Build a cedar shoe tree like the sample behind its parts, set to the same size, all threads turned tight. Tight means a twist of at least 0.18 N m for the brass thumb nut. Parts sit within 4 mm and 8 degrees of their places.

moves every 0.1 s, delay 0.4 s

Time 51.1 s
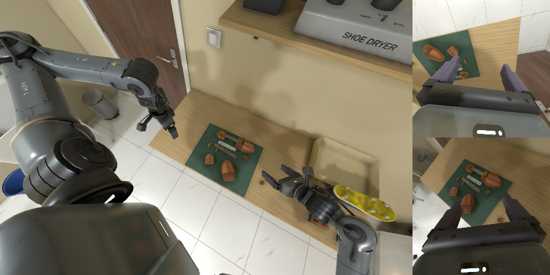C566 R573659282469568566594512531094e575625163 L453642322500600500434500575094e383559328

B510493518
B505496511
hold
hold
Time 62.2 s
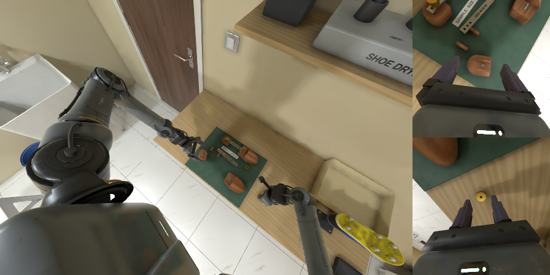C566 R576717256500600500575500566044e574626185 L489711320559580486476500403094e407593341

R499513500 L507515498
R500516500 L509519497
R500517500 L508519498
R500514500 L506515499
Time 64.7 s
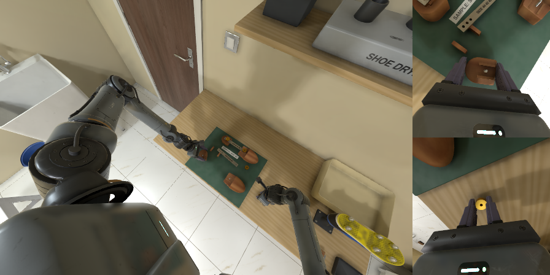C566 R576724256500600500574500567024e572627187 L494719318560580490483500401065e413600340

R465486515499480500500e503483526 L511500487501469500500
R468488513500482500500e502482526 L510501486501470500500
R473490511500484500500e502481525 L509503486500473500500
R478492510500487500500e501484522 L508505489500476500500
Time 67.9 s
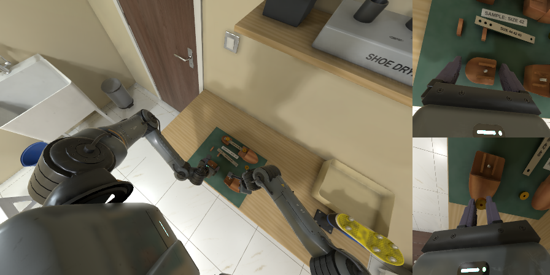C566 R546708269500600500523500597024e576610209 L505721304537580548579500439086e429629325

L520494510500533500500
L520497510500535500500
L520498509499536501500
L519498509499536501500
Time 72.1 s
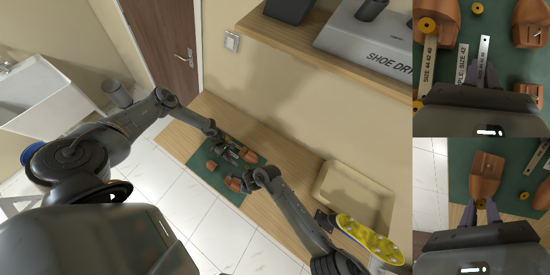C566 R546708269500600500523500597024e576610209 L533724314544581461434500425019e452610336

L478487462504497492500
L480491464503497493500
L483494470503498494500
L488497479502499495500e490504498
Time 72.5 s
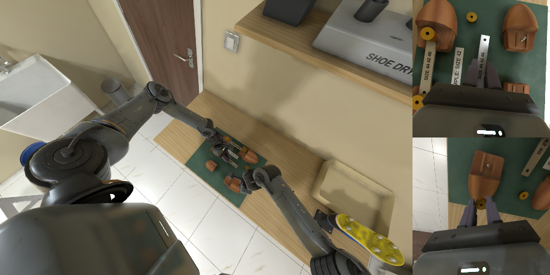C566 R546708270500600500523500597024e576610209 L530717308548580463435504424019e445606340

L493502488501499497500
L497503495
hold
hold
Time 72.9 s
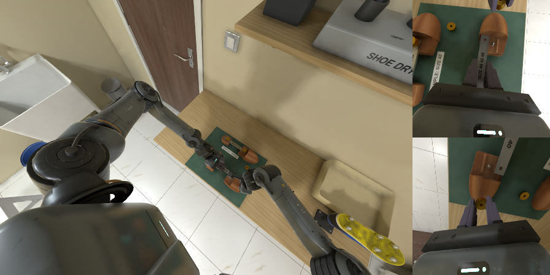C566 R550706272500600500524500597024e580608211 L526710296557576469438515423019e439605344

hold
L500501500
L500503500
L500504500
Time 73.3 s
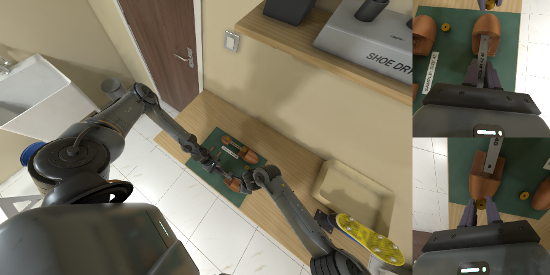C566 R545708270500600500523500597024e576610209 L519713290559575471440517422019e432608340

L500504500
L501503500
L502502499
hold
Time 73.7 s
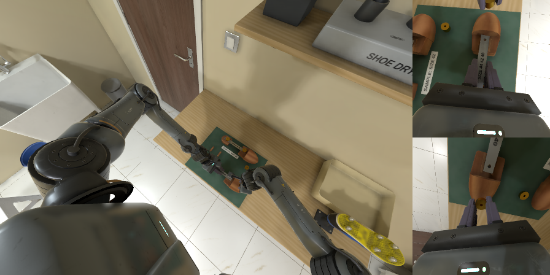C566 R545708269500600500523500597024e576610209 L519714290559575471440517422019e432609339

hold
L500502500
L500504500
L500504499
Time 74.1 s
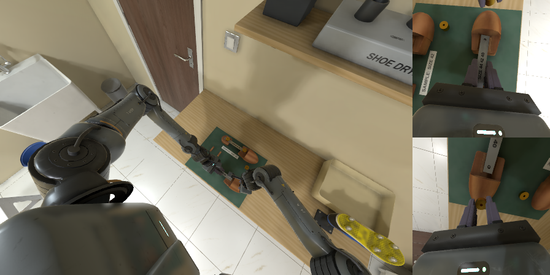C566 R545708270500600500523500597024e576610209 L519716289559575471440517422019e433609339

L500504500
L500504500
hold
L499500499498500501500
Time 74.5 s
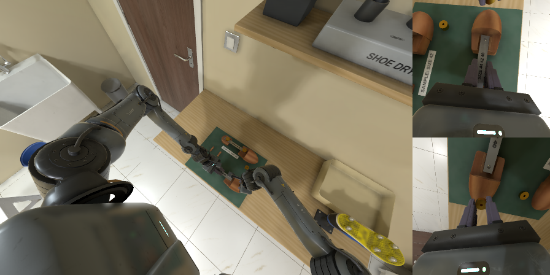C566 R546708269500600500523500597024e576610209 L519717289559575471440517422019e433610339

L499501500494500504500
L500502500492500507500
L501502500491500507500
L500501501493500505500
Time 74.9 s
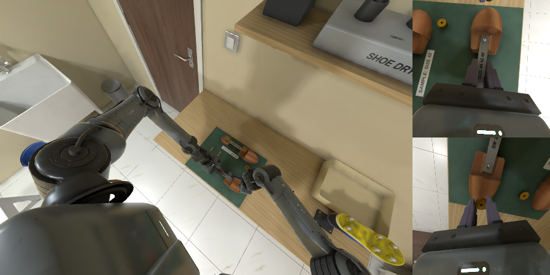C566 R545708269500600500523500597024e576610209 L519718289559575471440517422019e434611338

L500500501
hold
hold
L500500500500500500540
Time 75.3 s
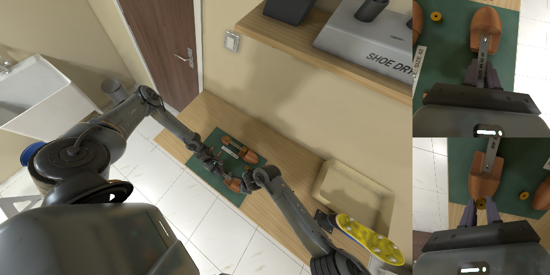C566 R546708269500600500523500597024e576610209 L519719289553576461439502420019e436610338

L500500500500500500540
L500500500500500500540
L500500500500500500540
L500500500500500500540
L500500500500500500540
L500500500500500500540
L500500500500500500529
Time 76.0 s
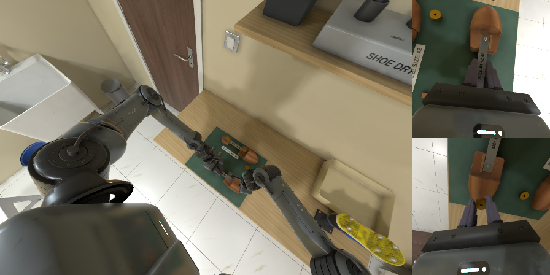C566 R545708269500600500523500597024e576610209 L519719289552576460439500421019e436610339

hold
hold
R499500501 L499500501
R491501507 L492500506499500499500
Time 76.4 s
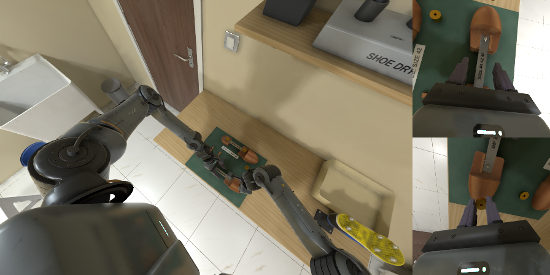C566 R546708269500600500523500597024e576610209 L519719289552576460439500421062e436610339

R481503514500499500500 L483500513
R472506520 L475503519499500498500
R471508522 L475505519498500498500
R478508517 L480506514
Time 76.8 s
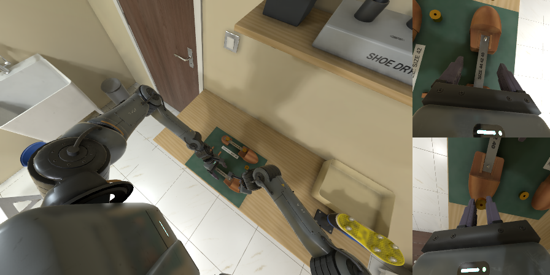C566 R545708270500600500523500597024e576610209 L519719289552576460439500421078e436610339

R489507510 L488506509
R497504503 L496504504
hold
hold
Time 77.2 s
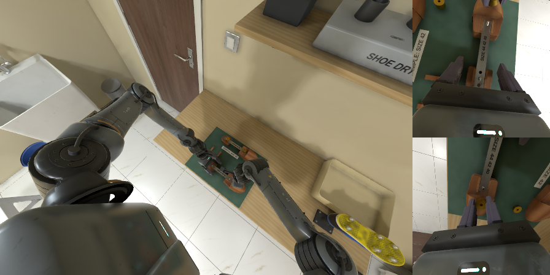C566 R533711278500600500522500598024e565613220 L509720297554573459439500420078e427608340

hold
R500502500
R499505500
R499506500
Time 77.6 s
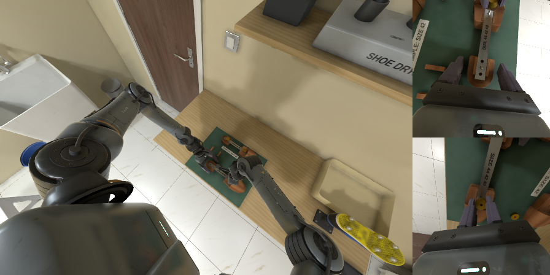C566 R532712280500600500522500598024e564613221 L507721299554573458439500421078e427608339

R500506500
R500505500
R500505500500502500500
R500503500500514500500
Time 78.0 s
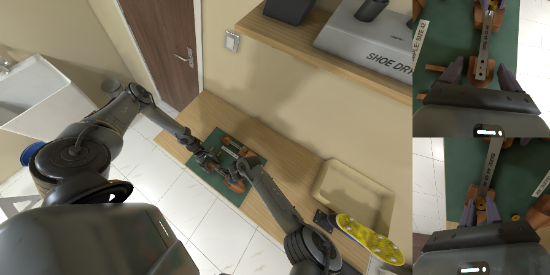C566 R531714280500600500522500598024e563614221 L507721299554573459439500421078e427608339

R500502500500527500500
R500502500500532500500
R500502500500533500500
R500502500500534500500
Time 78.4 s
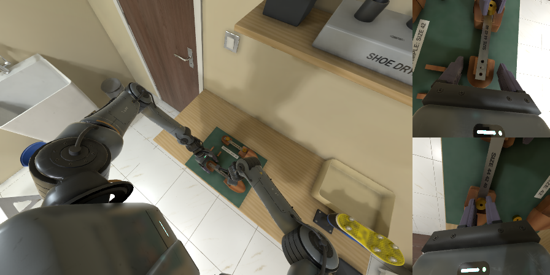C566 R532716280500600500526500597023e562615221 L507721299554573459439500421078e427608339

R500502500500531500500
R500502500500519500500
R500502499500507500500
hold
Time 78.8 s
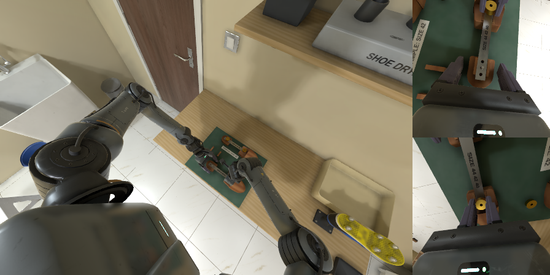C566 R532716280500600500568500573023e561618219 L507721299554573459439500421078e427608339

hold
R500500500
hold
hold
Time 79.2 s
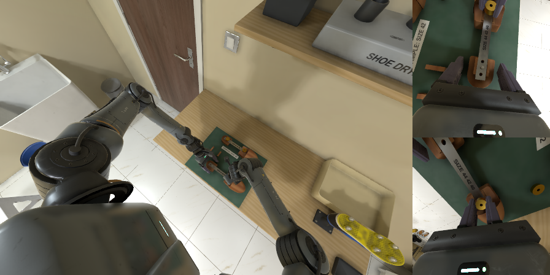C566 R532716280500600500583500556023e560621218 L507721299554573459439500421078e427608339

hold
R500500500500500500510 L500500500500500499460
R500500500500500500506 L500500500500500499460
L500500500500500500460
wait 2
L500500500500500500460
L500500500500500500490
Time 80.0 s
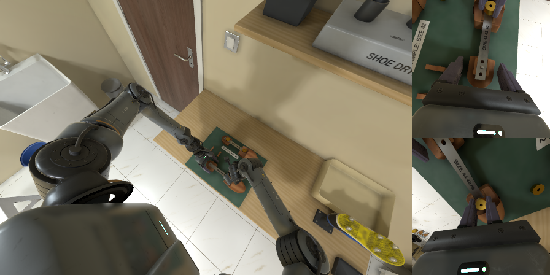C566 R532716280500600500583500556027e560621218 L507721299554573459439500421078e427608339

L500500500500500500490
L500500500500500500490
R500497500
R500494500500499500500
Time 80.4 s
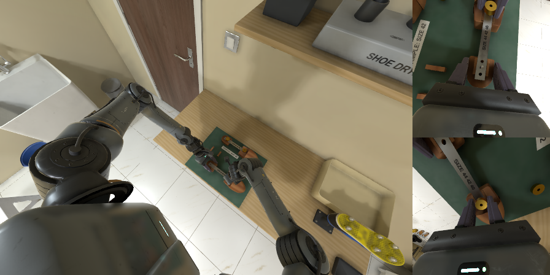C566 R532716280500600500583500556029e560621218 L507721299554573459439500421055e427608339

R500493500500483500500
R500494500500463500500
R500496500500453500500
R501499500500452500500
R501500500500468500500
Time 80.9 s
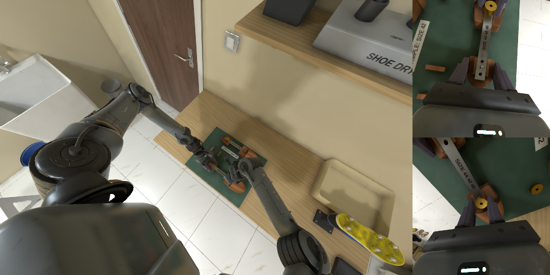C566 R532714280500600500581500559029e561620218 L507721299554573459439500421055e427608339

R500500499500488500500
hold
R500500500500500500500
R500500501500500500471
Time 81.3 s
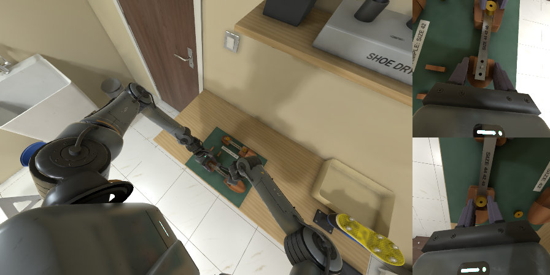C566 R532713280501600500527500596029e563614221 L507721299554573459439500421055e427608339

hold
R500500500
hold
hold
hold
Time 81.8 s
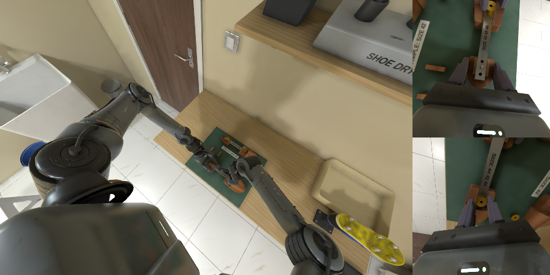C566 R532713280500600500521500598029e564613221 L507721299554573459439500421055e427608339

hold
R500504500
R500508500500502500500
R500506500500520500500
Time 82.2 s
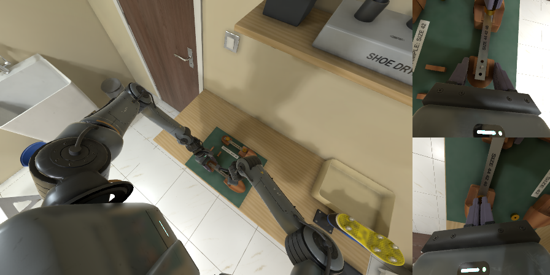C566 R532713280500600500522500598000e564613221 L507721299554573459439500421055e427608339

R500505500500543500500
R500505500500555500500
R500505499500558500500e492521488
R500505499500558500500e491521487
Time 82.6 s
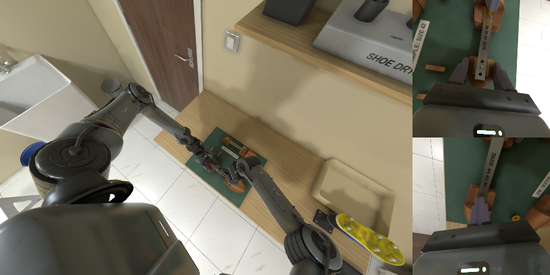C566 R532714280500600500523500597000e563614221 L507721299554573459439500421055e427608339

R500505499500558500500
R499505499500559500500
R499505499500559500500
R499505499500558500500
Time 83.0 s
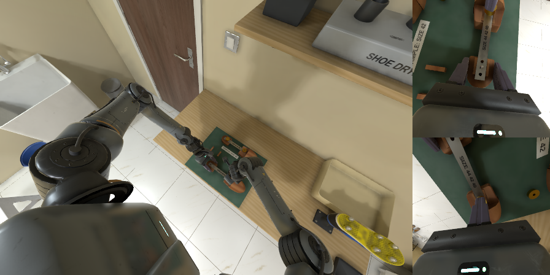C566 R532714280500600500583500556000e561620218 L507721299554573459439500421055e427608339

R499505499500558500500
R499505500500558500500
R499505500500558500500
R499505500500559500500e484516490
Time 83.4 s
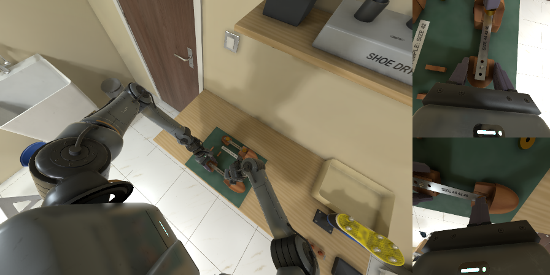C566 R532714280500600500596500471000e557627214 L507721299554573459439500421055e427608339

R499505500500559500500e482516489
R499505500500558500500
R499505500500558500500
R499505500500558500500
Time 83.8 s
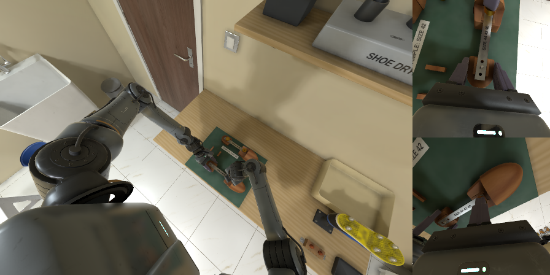C566 R532714280500600500539500408000e552632211 L507721299554573459439500421055e427608339

R499505500500558500500
R498505500501558500500e465521483
R498505500501559500500e459523479
R498505498500559501500e468516481
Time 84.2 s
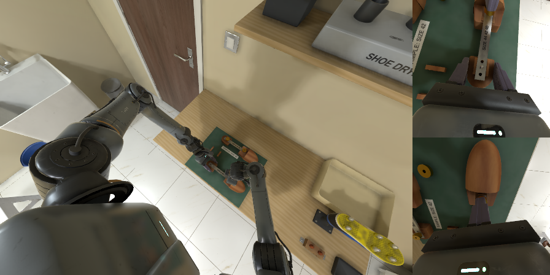C566 R532714280500600500453500412000e544638207 L507722299554573459439500421055e427608339

R498505498500558501500
R498505498500558500500
R498505499500558500500
R498505499500558500500
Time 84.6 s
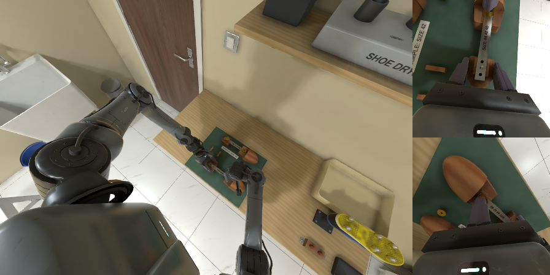C566 R532714280501600500402501481000e530646202 L507721299554573459439500421055e427608339

R498505499501558500500
R498505500501558500500
R498505500500558501500
R499505500500559500500
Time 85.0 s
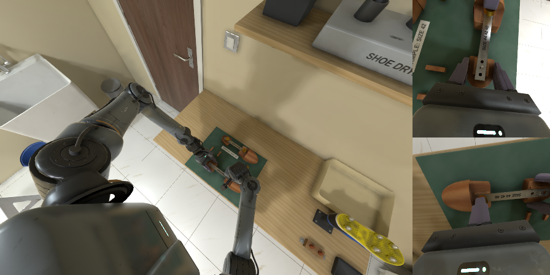C566 R532714280501600500423501564000e521650196 L507721299554573459439500421055e427608339

R499505499500559500500
R500505499501558500500
R499505499500558500500
R499505499500558500500
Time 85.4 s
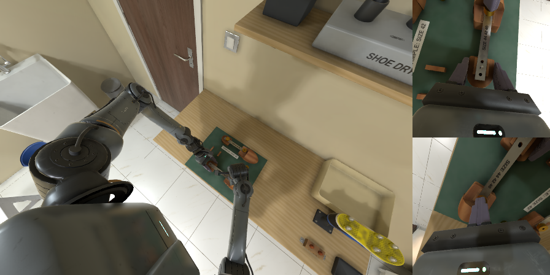C566 R532714280500600500500500600000e518651192 L507721299554573459439500421055e427608339

R499505499500556500500
R499505499500538500500
R499505499500515500500
hold
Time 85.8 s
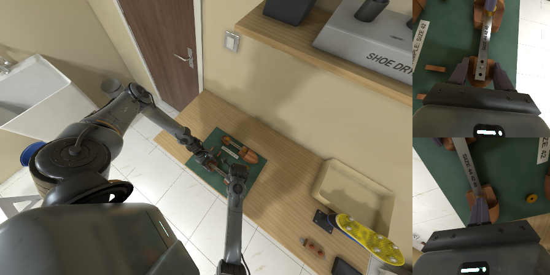C566 R532714280500600500578500563000e516651191 L507721299554573459439500421055e427608339

hold
R499501500
R499497500500496500500
R499496500500476500500
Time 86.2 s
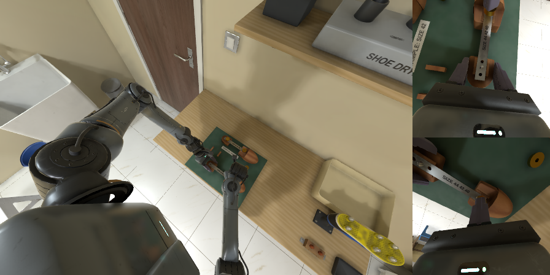C566 R532714280500600500599500512000e515651193 L507721299554573459439500421055e427608339

R500498501500453500500
R500500500500443500500
R500500500500442500500
R500500499500443500500
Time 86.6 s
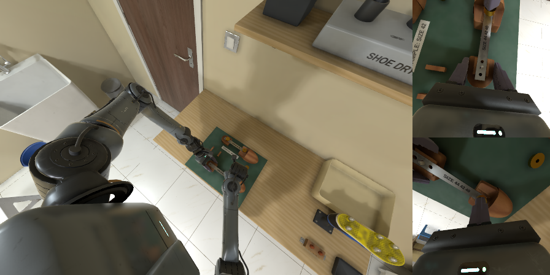C566 R531713280500600500596500528000e515651192 L507721299554573459439500421055e427608339

R501500500500443501500
R500501500500442501500e505498506
R500500501500442500500
R501500500500441500500
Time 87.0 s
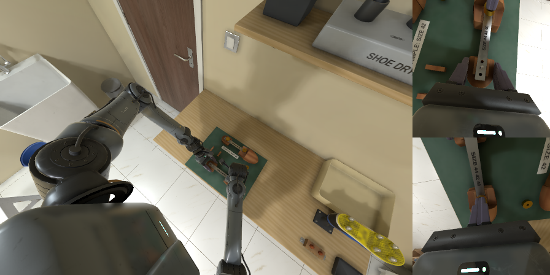C566 R531713280501600500539500592000e517652191 L507721299554573459439500421055e427608339

R500500500500442501500
R499500500500442500500
R500500501500442500500
R500501500499442500500
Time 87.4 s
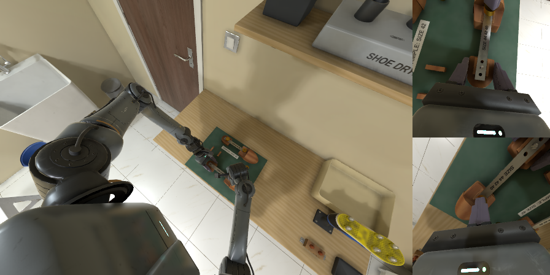C566 R532713280501600500463500593000e519651193 L507721299554573459439500421055e427608339

R500500500499443500500e516492515
R500500500500442500500e515492513
R501500500500442500500e506496506
R500500499499443500500e500499502
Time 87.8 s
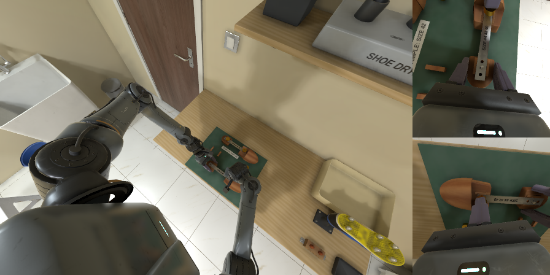C566 R532713280500600500404500529000e522649196 L507721299554573459439500421055e427608339

R499500499499442500500e499499501
R500500501500442500500e499500500
R500500500500442500500e501500500
R500500500500442500500e500500500
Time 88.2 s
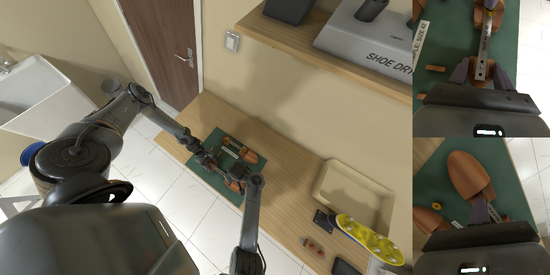C566 R532713280500600500424500434000e527647201 L507721299554573459439500421055e427608339

R500500500500442500500e499500499
R500500500500442500500e500500500
R500500500500442500500e501500501
R500500500500442500500e499500500
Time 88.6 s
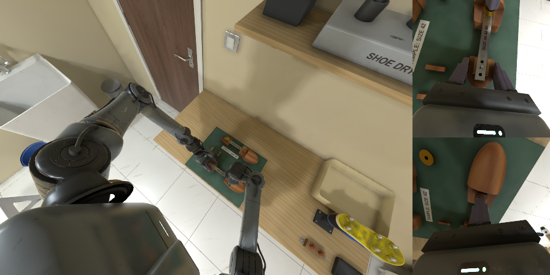C566 R532713280500600500493500400000e528647201 L507721299554573459439500421055e427608339

R500500500500441500500e500500500
R500500500500441500500e500500500
R500501500500446500500e505498502
R499505500500467500500
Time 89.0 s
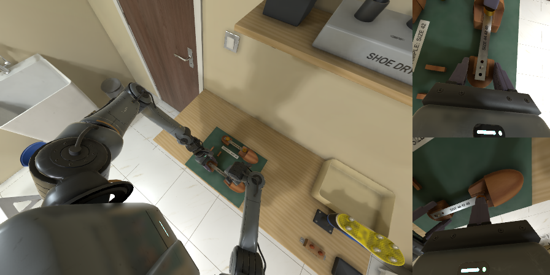C566 R532713280500600500580500441000e527647201 L507721299554573459439500421055e427608339

R501508500500493500500
R501506500500523500500
R501506499500548500500
R500506499500558500500
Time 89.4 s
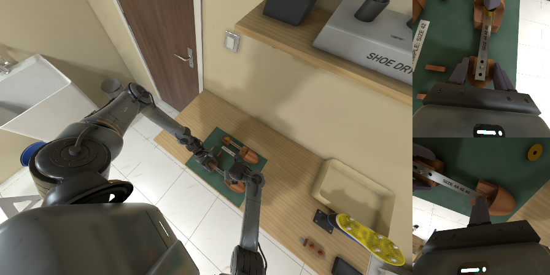C566 R536711283500600500600500506000e532644204 L512719302554573458438500421055e432606344

R500506499500560500500
R499506499500560500500
R499506498500560500500
R499506498500560500500
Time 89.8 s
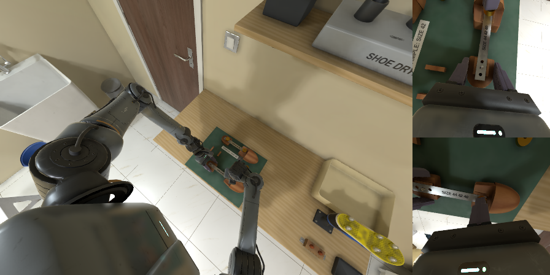C566 R537712283500600500593500464000e531645203 L512719302554573458438500421055e432606343

R499506498500560500500
R499506499500560500500
R499506499500560500500
R499506499500560500500
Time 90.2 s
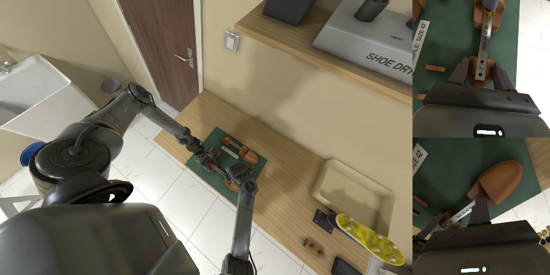C566 R532714280500600500531500405000e521650195 L507721299554573459439500421055e427608339

R498506499500559500500
R498506499500559500500
R498506499500560500500
R499506499500560500500
